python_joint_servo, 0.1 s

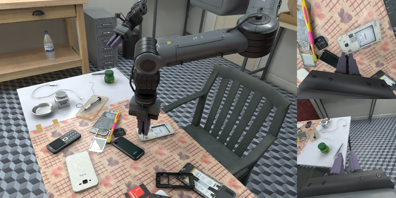R joints 57 77 -107 126 16 -31 -111, 454 -265 120, 77 28 -58, 35 -94 0, 22. L joints 65 46 -79 73 -78 -14 167, 528 351 51, 0 0 -100, -79 61 0, 10. Torso joints 409. Base. Camera 782 882 579, -37 -74 -56, -91 41 5
right.servo_j([0.992, 1.352, -1.870, 2.200, 0.276, -0.540, -1.932])
right.gripper.move(0.022)
left.servo_j([1.137, 0.801, -1.374, 1.278, -1.365, -0.246, 2.906])
left.gripper.move(0.010)
torso.move(0.409)
base.move(0.000, 0.000, 0.000)

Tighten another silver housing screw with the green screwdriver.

left.servo_j([1.138, 0.800, -1.375, 1.272, -1.364, -0.244, 2.901])
left.gripper.move(0.000)
